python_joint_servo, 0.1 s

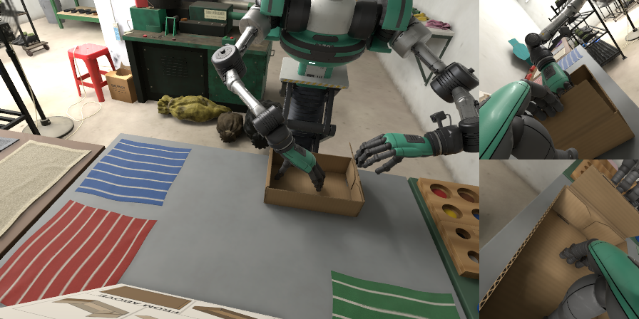R joints 71 23 -66 62 -85 69 115, 571 -38 816, 1 2 -100, -4 100 2, 96, tips 15 -12 123, 21 106 124, 4 107 125, -13 107 122, -28 103 103. L joints 66 42 -55 70 123 -72 -77, 566 136 909, 2 -43 -90, -3 90 -43, 54, tips 15 -12 124, 21 -81 125, 4 -81 125, -12 -82 122, -28 -84 109. Torso joints 230. Base. Camera 1157 -123 1357, -75 -12 -65, -19 98 5
right.servo_j([1.235, 0.396, -1.151, 1.087, -1.476, 1.212, 2.015])
right.gripper.move(0.096)
right.move_thumb(0.015, -0.012, 0.123)
right.move_index(0.021, 0.106, 0.124)
right.move_middle(0.004, 0.107, 0.125)
right.move_ring(-0.013, 0.107, 0.122)
right.move_little(-0.028, 0.103, 0.103)
left.servo_j([1.151, 0.734, -0.952, 1.217, 2.153, -1.260, -1.344])
left.gripper.move(0.054)
left.move_thumb(0.015, -0.012, 0.124)
left.move_index(0.021, -0.081, 0.125)
left.move_middle(0.004, -0.081, 0.125)
left.move_ring(-0.012, -0.082, 0.122)
left.move_little(-0.028, -0.084, 0.109)
torso.move(0.230)
base.move(0.000, 0.000, 0.000)

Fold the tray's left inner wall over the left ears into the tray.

right.servo_j([1.241, 0.379, -1.170, 1.062, -1.494, 1.218, 2.022])
right.move_index(0.021, 0.105, 0.124)
right.move_middle(0.003, 0.106, 0.126)
right.move_ring(-0.013, 0.107, 0.121)
right.move_little(-0.028, 0.104, 0.102)
left.servo_j([1.147, 0.710, -0.958, 1.203, 2.140, -1.247, -1.347])
left.gripper.move(0.055)
left.move_middle(0.004, -0.083, 0.125)
